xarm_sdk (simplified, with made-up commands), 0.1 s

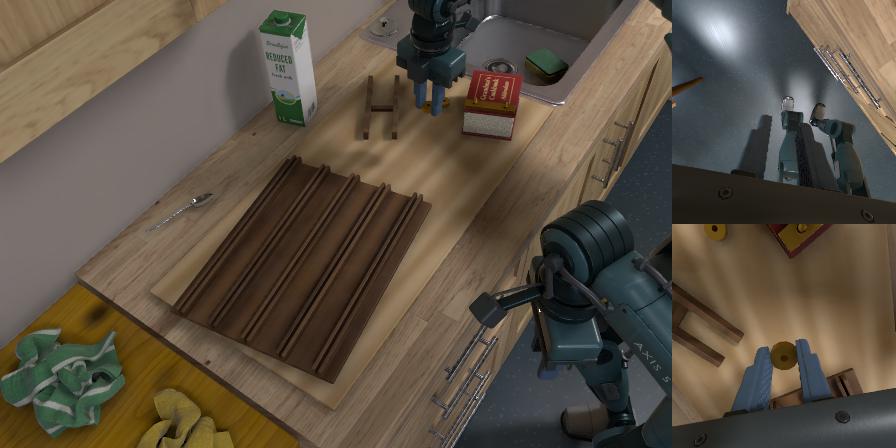R 480 -301 125, 1 0 -100, -75 67 -1, 24. L 400 250 205, 1 0 -100, -1 -100 0, 24. Base. Camera 580 609 878, 7 -65 -76, -100 0 -8
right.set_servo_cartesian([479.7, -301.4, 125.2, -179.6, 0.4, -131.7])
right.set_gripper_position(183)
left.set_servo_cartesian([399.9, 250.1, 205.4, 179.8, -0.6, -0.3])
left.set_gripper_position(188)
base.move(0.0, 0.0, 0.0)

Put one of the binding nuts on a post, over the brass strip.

right.set_servo_cartesian([434.5, -327.3, 125.0, -180.2, 0.0, -122.7])
right.set_gripper_position(107)
left.set_servo_cartesian([400.0, 250.5, 204.8, 179.9, -0.6, -0.3])
base.move(-0.1, 0.0, 0.0)
